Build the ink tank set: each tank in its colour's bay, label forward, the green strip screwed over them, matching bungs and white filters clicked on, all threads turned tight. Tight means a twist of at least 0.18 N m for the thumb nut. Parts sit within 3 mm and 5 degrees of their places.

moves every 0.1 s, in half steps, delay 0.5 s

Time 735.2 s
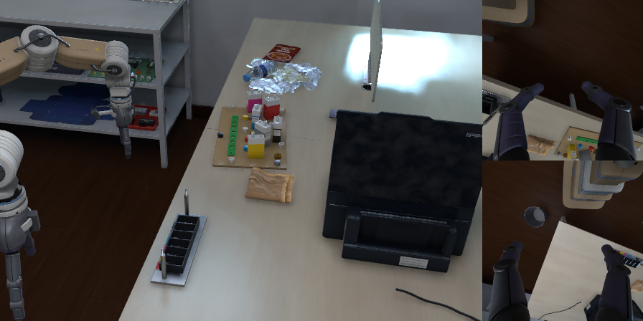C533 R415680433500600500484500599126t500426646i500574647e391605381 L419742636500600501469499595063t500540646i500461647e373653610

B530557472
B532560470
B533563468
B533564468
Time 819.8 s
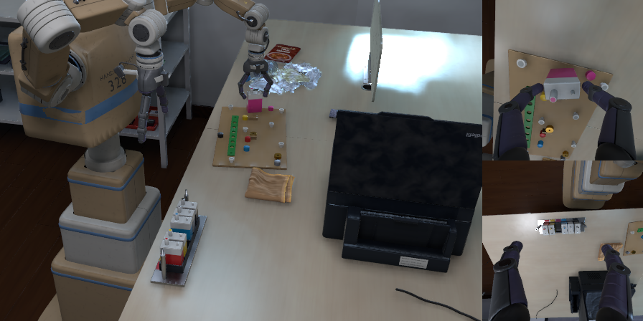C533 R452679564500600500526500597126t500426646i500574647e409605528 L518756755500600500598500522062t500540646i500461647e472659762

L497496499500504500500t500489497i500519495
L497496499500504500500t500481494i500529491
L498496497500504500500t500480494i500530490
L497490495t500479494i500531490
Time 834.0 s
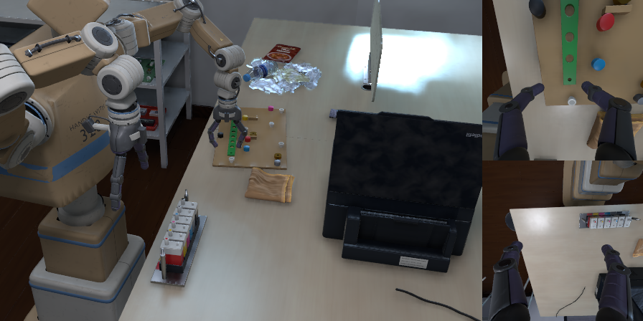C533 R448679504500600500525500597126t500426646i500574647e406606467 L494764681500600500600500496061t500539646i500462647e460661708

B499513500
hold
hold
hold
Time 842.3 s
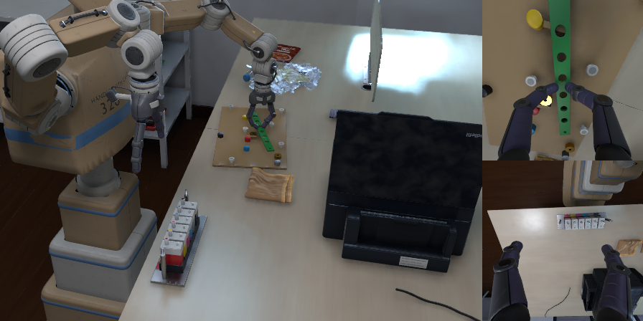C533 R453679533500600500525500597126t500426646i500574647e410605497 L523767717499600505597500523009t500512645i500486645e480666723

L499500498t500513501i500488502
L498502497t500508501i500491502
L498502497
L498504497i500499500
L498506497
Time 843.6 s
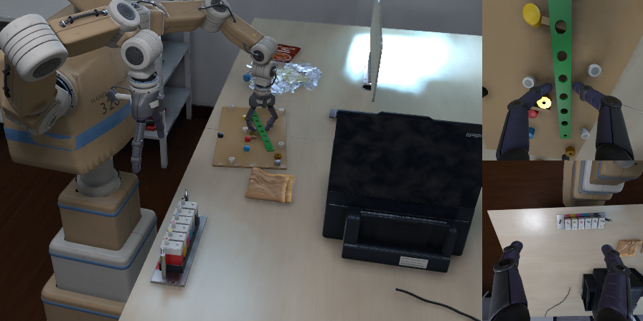C533 R453679534500600500525500597126t500426646i500574647e410605497 L523770716499600505597500523032t500525646i500476647e480667722

Li500502500
hold
Lt500495500i500505500
hold
hold
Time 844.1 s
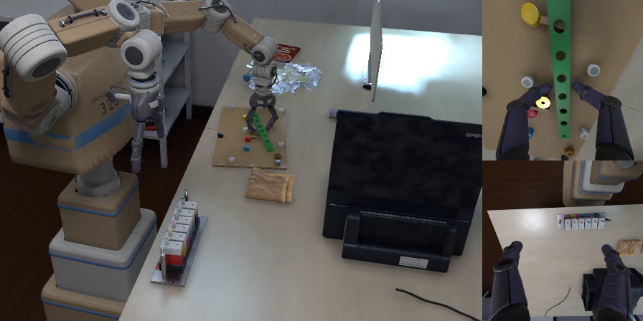C533 R452679533500600500525500597126t500426646i500574647e410605497 L524770716499600505597500523033t500524646i500474646e481668721

Lt500495500i500505500
Lt500495500i500505500
Lt500495500
Lt500495500i500501500
Lt500495500
Lt500496498i500508498
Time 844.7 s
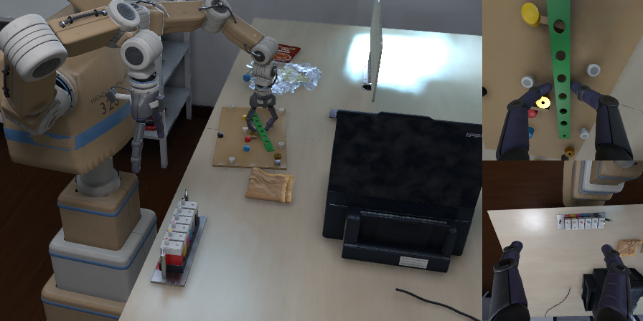C533 R452679533500600500525500597126t500426646i500574647e410605497 L523770716499600505597500523029t500520646i500475647e481668721

Lt500492496i500517495
Lt500489494i500524492
L499494498
L499488498i500522493
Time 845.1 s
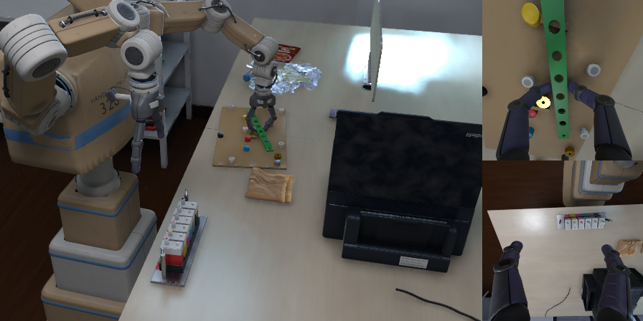C533 R452679533500600500525500597126t500426646i500574647e410605497 L523770716499600505597500523024t500515646i500475647e481668721

L498482497i500520493
L497478495t500488495i500519493
L492470488500502500500
L486464478
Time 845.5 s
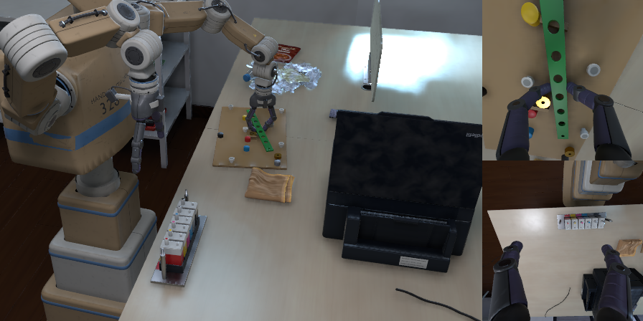C533 R453679533500600500525500597126t500426646i500574647e410605497 L523770716499600505597500523020t500513645i500476646e481668721

L479464456500504500500
L469470437500506500500e503480501
L459474419498508501500
L453476406498508501500
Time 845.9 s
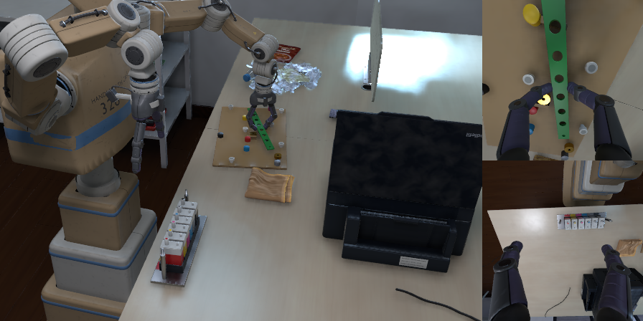C533 R453679534500600500525500597126t500426646i500574647e410605497 L524767716499600505597500523020t500514645i500478646e480666722

L451476403498508501500
L451476398498508501500
L453476402498508501500
L450476401498510501500
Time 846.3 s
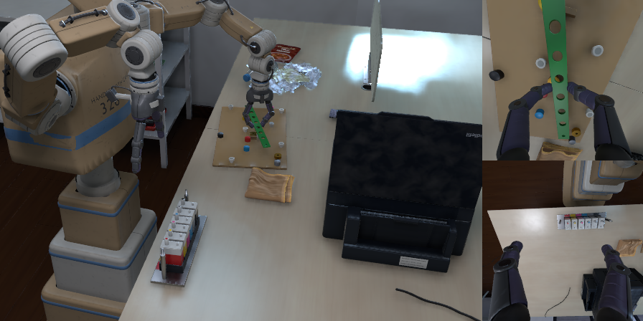C533 R453679534500600500525500597126t500426646i500574647e410606497 L520761707500600505598499520020t500514645i500478646e479662724

L452476400498510501500e535492444
L452478400497510502500e539486432
L452476400498510501500e537472421
L451476403498510501500e534474416
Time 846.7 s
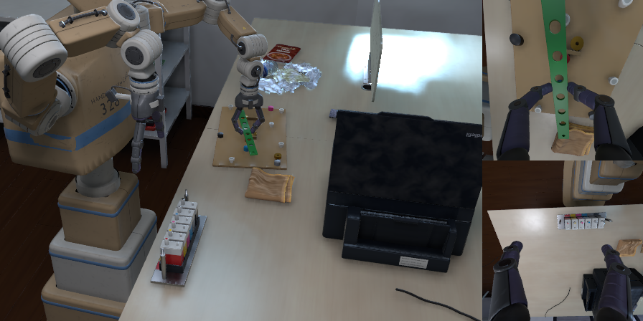C533 R453679534500600500525500597126t500426646i500574647e410606497 L510757687500600504599499514020t500514645i500478646e481660721

L452478405498510501500e528484415
L450476401498510501500e523476404
L451476403498510501500e516474399
L454476403498510501500e507478397
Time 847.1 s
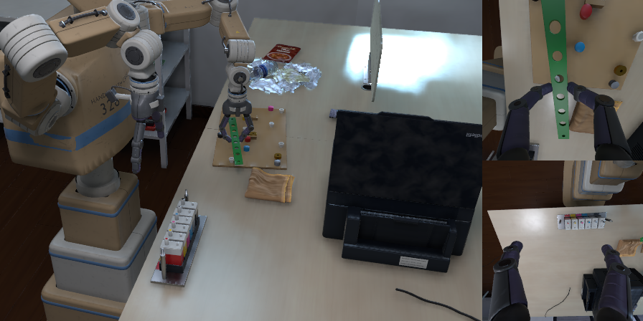C533 R453679533500600500525500597126t500426646i500574647e410605497 L500752666500600503600500507020t500514645i500478646e488659710

L453478402498508501500
L451482403498508501500
L450488401498508501500e484480398
L452492405497508499500e475480399
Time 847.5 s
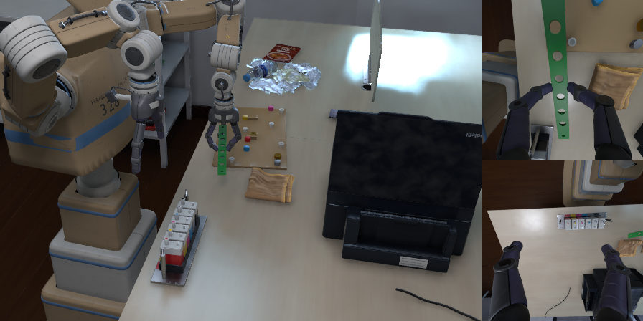C533 R453680533500600500525500597126t500426646i500574647e410606497 L490748645500600502600500499020t500514645i500478646e495653690

L455494412497508499500e474496412
L459494419497508499500e470502421
L467498435498506501500
L477496453498504501500
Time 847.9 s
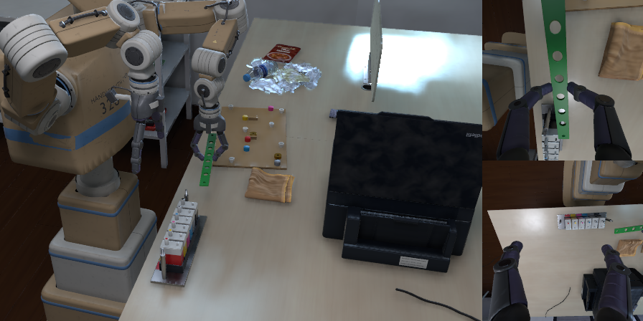C533 R453680533500600500525500597126t500426646i500574647e410605497 L481744624500600502600500493020t500514645i500478646e495650668

L486496475
L494498494497502499500
hold
hold
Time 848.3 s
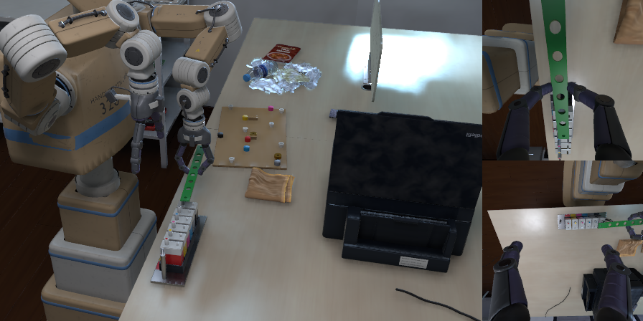C533 R452680533500600500525500597126t500426646i500574647e410605497 L471743605500600501599500487020t500514645i500478646e489648647

hold
hold
hold
L501498504
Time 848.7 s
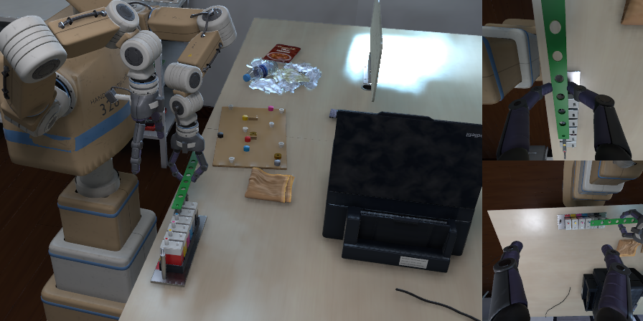C533 R452680533500600500525500597126t500426646i500574647e410606497 L468743598500600501599500485020t500514645i500478646e486648641

hold
hold
hold
B500496500
B501486500
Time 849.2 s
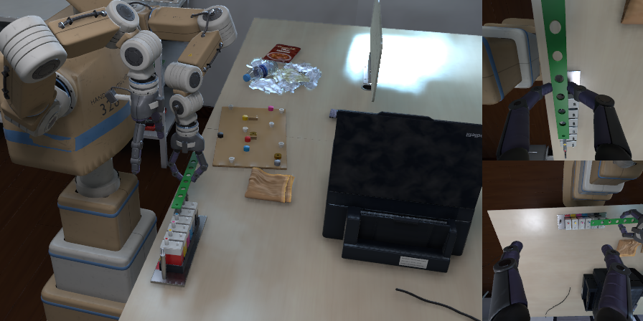C533 R452680533500600500525500597126t500426646i500574647e410606497 L468743598500600500599500484020t500514645i500478646e486648642

B503471500
B504457501
B505447501
B505443500
B505445500
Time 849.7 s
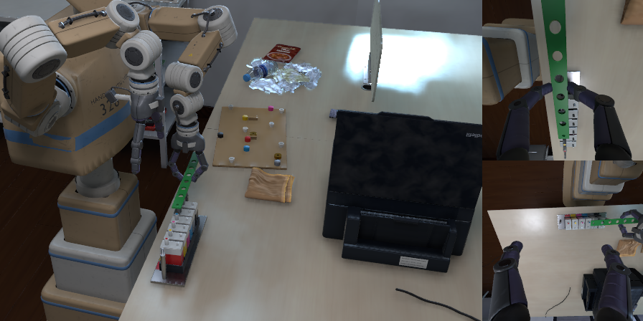C533 R452679533500600500525500597126t500426646i500574647e410606496 L468743598500600500599500484020t500514645i500478646e486648641

B504451500
B503462500
B502478500
hold
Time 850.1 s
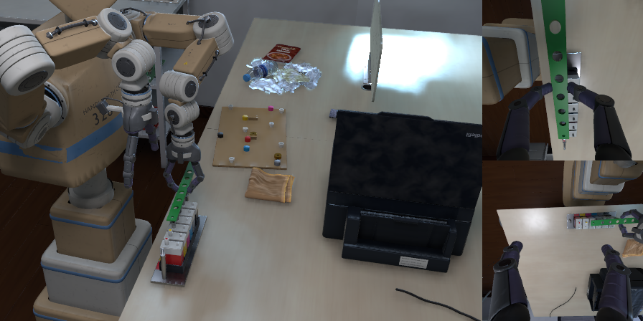C533 R450680516500600500525500597126t500426646i500574647e407606480 L466743581500600500599500485020t500514645i500478646e483648625

hold
hold
hold
hold
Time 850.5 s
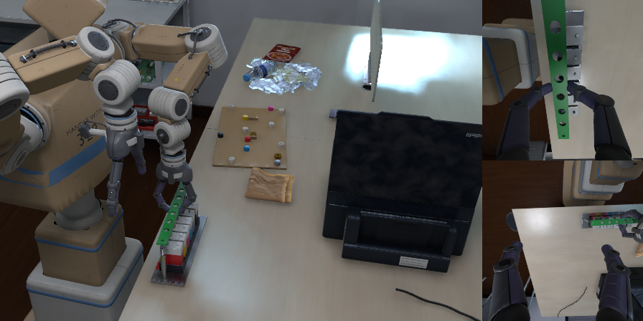C533 R446680495500600501525499597126t500426646i500574647e404605460 L462743560500600500599500485020t500514645i500478646e480648605

hold
hold
hold
hold
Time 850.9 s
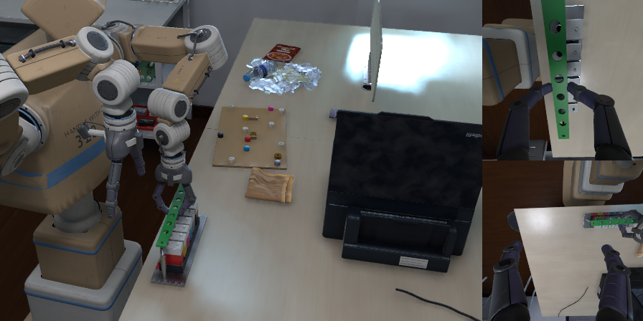C533 R446679495500600500524500597126t500426646i500574647e404605458 L462743560500600500599500485020t500514645i500478646e480648603

hold
hold
hold
L501504504
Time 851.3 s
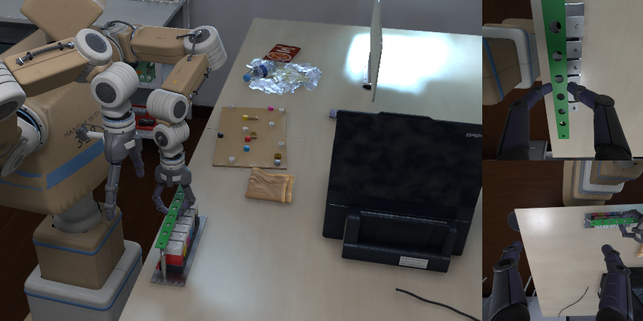C533 R446680494500600500525500597126t500426646i500574647e404606458 L462743559500600500599500485020t500514645i500478646e480648603

L503512508499502503500
L503514508
L501514504
L499512503
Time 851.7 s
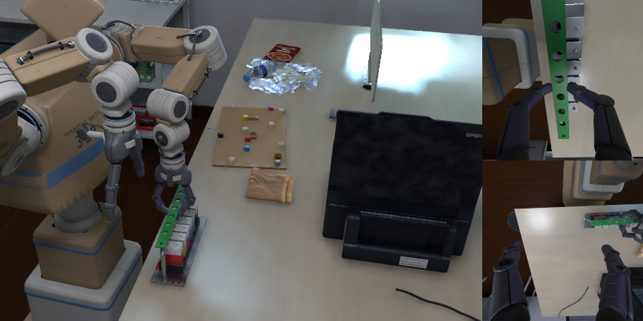C533 R446680494500600500525500597126t500426646i500574647e404606458 L462743559500600500599500485020t500514645i500478646e480648603

L499510503
L499508503
L497508502
L497510502
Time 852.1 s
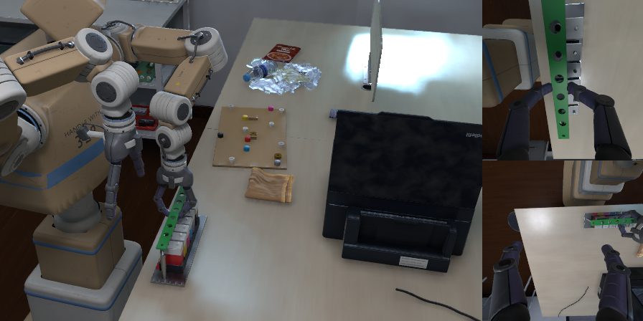C533 R446680494500600500525500597126t500426646i500574647e404606458 L463745560499600500599501484020t500514645i500478646e481650604

L498508501
L499504503
hold
hold
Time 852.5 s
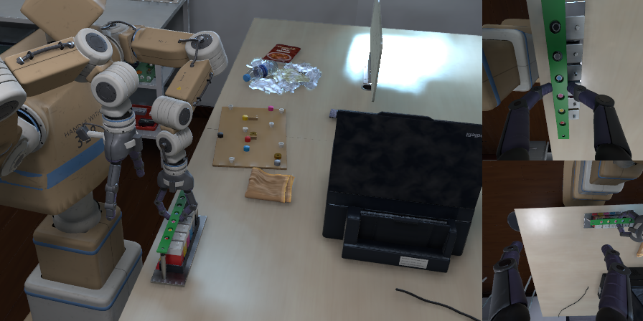C533 R446680494500600500525500597126t500426646i500574647e404606458 L463748560499600500599501484020t500514645i500478646e481652603

Lt500494498i500510497
Lt500499500i500501500
Lt500502500i500498500
Lt500505500i500496500
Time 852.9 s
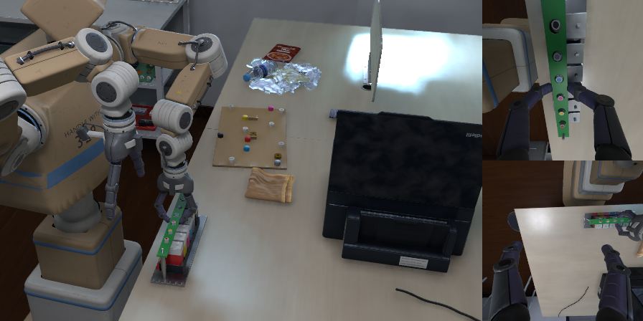C533 R446680494500600500525500597126t500426646i500574647e404606458 L463750560499600500599501484020t500514645i500478646e481654603

hold
hold
Lt500503500i500501500
Li500503500
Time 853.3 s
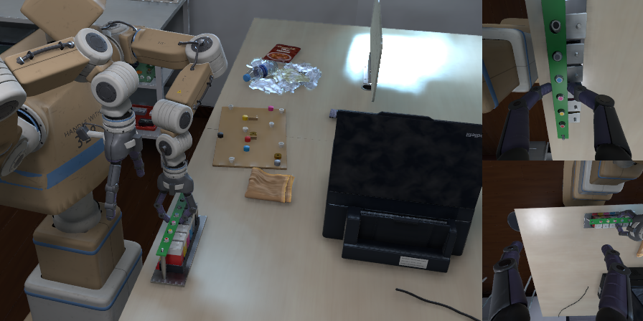C533 R446680494500600500525500597126t500426646i500574647e404606458 L463750560499600500599501484022t500514646i500476647e481653603

L500484507500498500500
L503460515500496500500
L511450538500486500500t500504501
L522462571500474500500t500504501
L533480595500462500500
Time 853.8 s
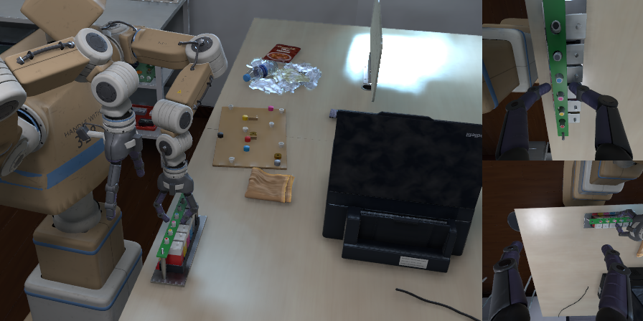C533 R446680494500600500525500597126t500426646i500574647e404606458 L463750560499600500599501484029t500518645i500473647e481654603

L537492605501454502500t500502500
L536496607501448502500e518496605
L535498606503446501500
L534502604502442499500
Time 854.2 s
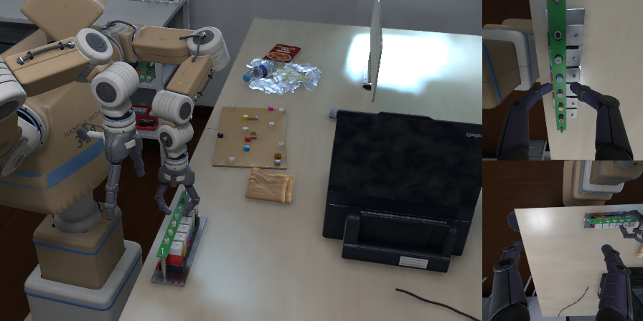C533 R446680494500600500525500597126t500426646i500574647e404606458 L464744563499600500599501488028t500521645i500476647e482649608

L534508604502438499500
L533514602503436501500
L535516601503432501500
R497498499 L535518601502428499500
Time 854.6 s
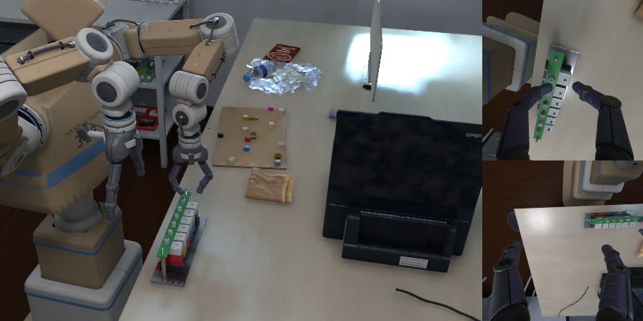C533 R446680494500600500525500597126t500426646i500574647e404606458 L472742584498600499598502520032t500524646i500476647e488648629

L535518601502430499500e464512595
L533518602502428499500e458510589
L535518601502426499500
L535518601502424499500
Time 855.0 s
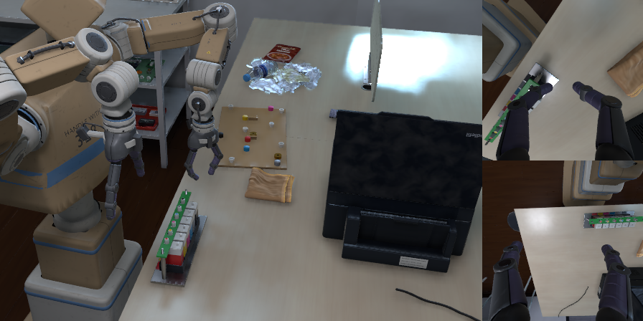C533 R446680494500600500525500597126t500426646i500574647e404605458 L479743606499600500580501561032t500525646i500476647e487650653

L535518601502426499500
L534518600502428499500
L534518600502428499500
L534516597502428499500
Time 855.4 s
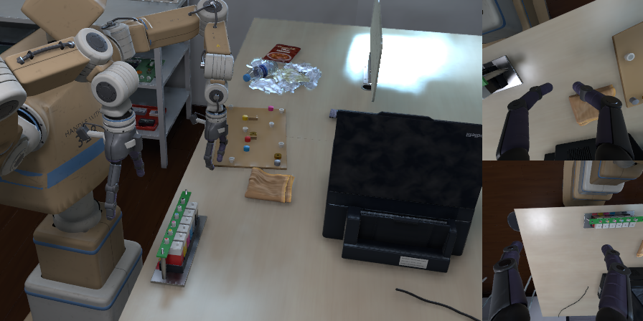C533 R446680494500600500525500597126t500426646i500574647e404606458 L487748628499600499538501592032t500525646i500476647e480653674

R497498499 L535516599502430499500e476508522
L535518601502432499500e483506514
L534516600503436498500
L534518600503438498500
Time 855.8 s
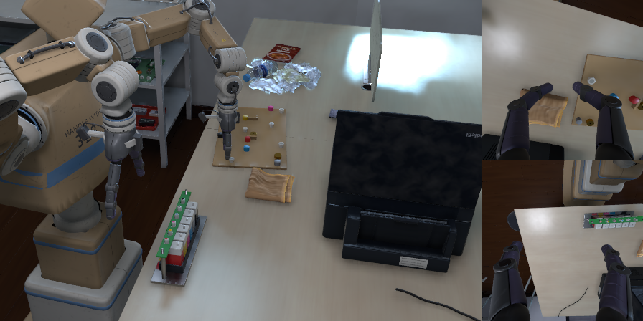C533 R446679494500600500525500597126t500426646i500574647e404606458 L495752650499600499483500599032t500525646i500476647e469657689

L535516599502442499500
L534516597501446497500
L534516597501450497500
L531514587503456498500
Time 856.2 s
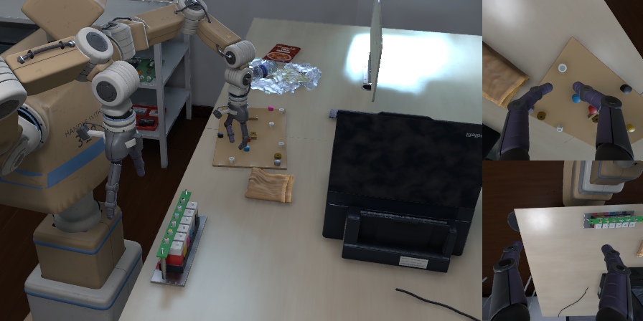C533 R446679494500600500525500597126t500426646i500574647e404606458 L503757671499600499437500578032t500525646i500476647e463659694

L524510570503460498500
L516506547502470499500
hold
hold
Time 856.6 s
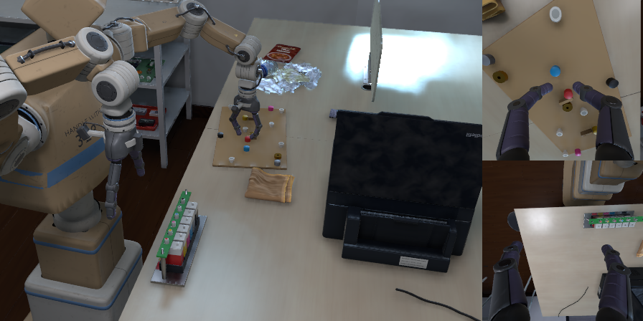C533 R446679494500600500525500597126t500426646i500574647e404606458 L510761692499600499410500543032t500525646i500476647e464663693

L499496498
hold
hold
hold
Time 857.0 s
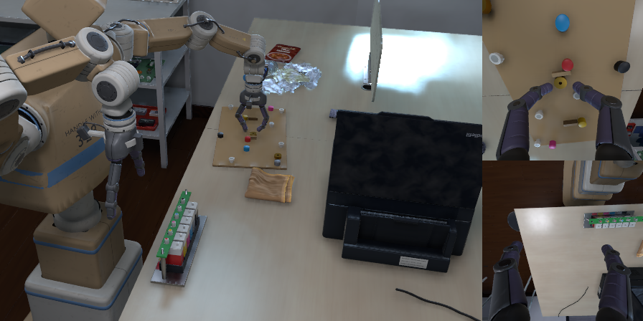C533 R446679494500600500525500597126t500426646i500574647e404606458 L516764708500600499401500516032t500525646i500476647e471669686

L496496498
hold
hold
hold
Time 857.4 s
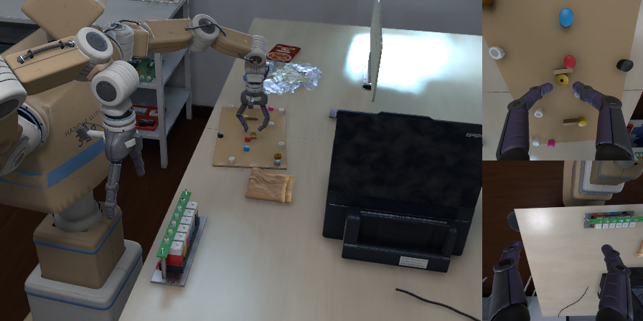C533 R446679494500600500525500597126t500426646i500574647e404606458 L516764708500600499401500515032t500525646i500476647e472670685

hold
hold
hold
L494494494
L493494493
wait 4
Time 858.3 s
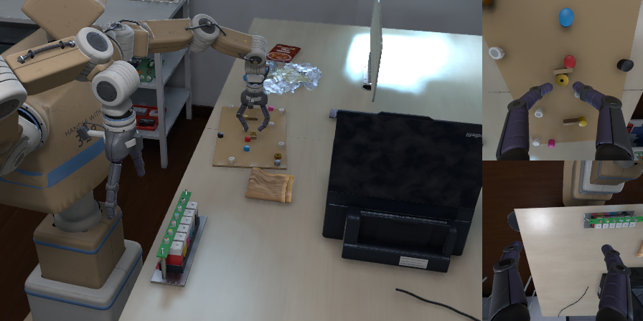C533 R446679494500600500525500597126t500426646i500574647e404606458 L516764708500600500401500515032t500525646i500476647e472670685

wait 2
L499510498
L501524497
L502524496e510520482
L499516498e505512490
L496506498e503508493
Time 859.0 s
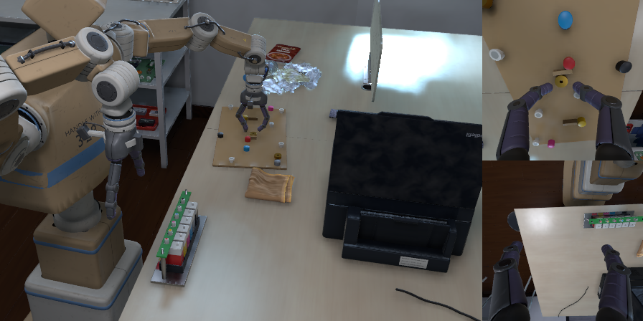C533 R446679494500600500525500597126t500426646i500574647e404606458 L516764708500600500401500515032t500525646i500476647e471669686

hold
hold
hold
Lt500495500i500505500
